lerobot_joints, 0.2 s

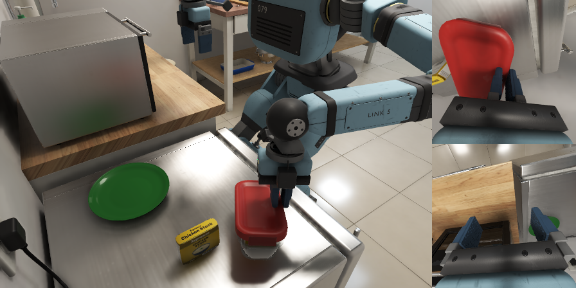R joints 97 7 -84 93 -82 96 -93, 505 81 1117, 0 0 -100, 0 100 0, 94. L joints 70 72 -76 95 74 -84 80, 583 563 940, 9 13 -99, -83 56 0, 11. Torso joints 271. Camera 886 834 1376, -40 -69 -60, -85 52 -3
{"right_j1.pos": 97.3, "right_j2.pos": 6.8, "right_j3.pos": -84.0, "right_j4.pos": 93.2, "right_j5.pos": -82.3, "right_j6.pos": 96.4, "right_j7.pos": -92.8, "right_grip.pos": 100, "left_j1.pos": 70.3, "left_j2.pos": 71.8, "left_j3.pos": -76.0, "left_j4.pos": 95.3, "left_j5.pos": 74.4, "left_j6.pos": -84.0, "left_j7.pos": 79.7, "left_grip.pos": 11, "t1.pos": 271.4}

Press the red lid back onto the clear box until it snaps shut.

{"right_j1.pos": 97.3, "right_j2.pos": 6.8, "right_j3.pos": -84.0, "right_j4.pos": 93.2, "right_j5.pos": -82.3, "right_j6.pos": 96.4, "right_j7.pos": -92.8, "right_grip.pos": 100, "left_j1.pos": 70.0, "left_j2.pos": 71.2, "left_j3.pos": -75.6, "left_j4.pos": 93.1, "left_j5.pos": 77.3, "left_j6.pos": -84.5, "left_j7.pos": 77.8, "left_grip.pos": 0, "t1.pos": 271.4}
